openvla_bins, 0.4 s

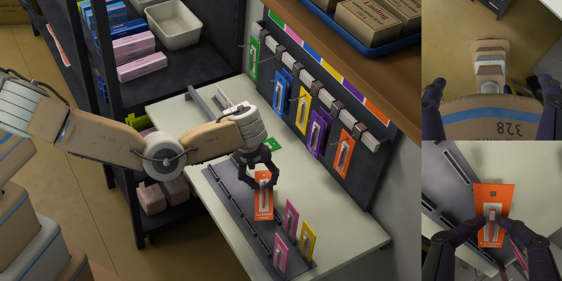R 136 116 1319, 29 71 64, 95 -11 -30, 16, tips 0 -16 146, 0 16 146. L -477 -300 1214, -1 68 73, 89 33 -30, 126, tips 0 75 146, 0 -74 147. Base. Camera 1124, 1 -68 -73

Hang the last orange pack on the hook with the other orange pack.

140 117 120 159 175 136 2 128 128 128 128 128 128 128 128 128 128 128 128 255 128 128 128 128 128 128 128 128 128
